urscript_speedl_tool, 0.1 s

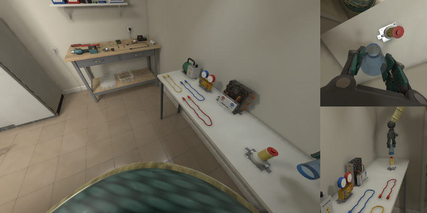R 627 436 116, 1 100 0, 27 0 96, 53. Camera 1506, 0 72 69, 100 0 0

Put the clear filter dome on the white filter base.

speedl(in_tool([0.136, 0.113, -0.121, -0.03, 0.01, -0.33]), a=5)
rq_move(146)
